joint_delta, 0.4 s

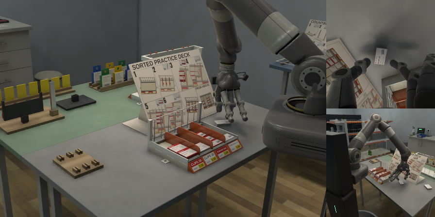R joints 0 49 -54 117 42 55 123, 395 -322 64, -2 2 -100, -69 73 3, 53, tips 0 -40 176, 30 121 160, 0 36 178, -30 120 161. Torso joints 756. Base. Camera 20 1178 680, 37 -85 -37, -91 -41 3

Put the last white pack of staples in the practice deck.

R493508490500508511539491t500504500i500503497m500494500r500504496 B500500500
